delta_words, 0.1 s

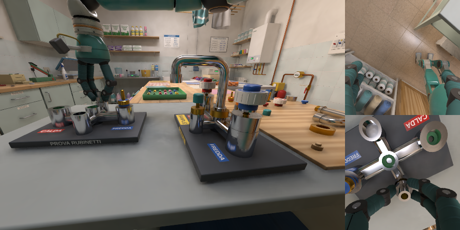R -209 67 350, -5 100 3, -94 -6 33, 17, tips 0 -17 145, 12 15 146, -12 18 147. L -421 -107 -172, 0 100 0, 79 0 62, 126, tips 0 75 145, 12 -74 147, -12 -74 147. Base. Head -38 20. Camera 1009, 0 34 94, 100 0 0

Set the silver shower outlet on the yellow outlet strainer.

R left 1 down 2 cw 17 close 15t500520491i500486494m500483494 L right 0 B500500500 E501500
